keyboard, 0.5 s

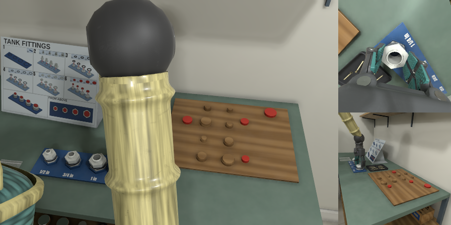R -152 808 663, 0 100 0, -90 -1 -43, 58. Base. Camera 869, -1 67 74, 100 1 0

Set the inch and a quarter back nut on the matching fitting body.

> d1 z15
